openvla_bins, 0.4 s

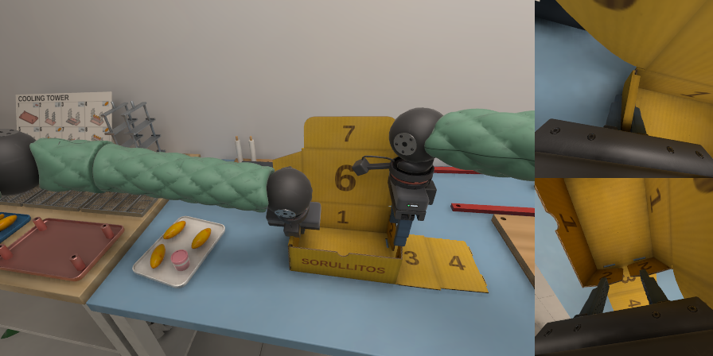R 265 103 571, 9 83 55, 22 -56 80, 55. L 75 123 686, 18 47 86, 97 5 -23, 9. Camera 1310, -9 -83 -55

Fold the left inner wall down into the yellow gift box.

138 118 115 131 147 146 203 128 124 126 128 128 128 17
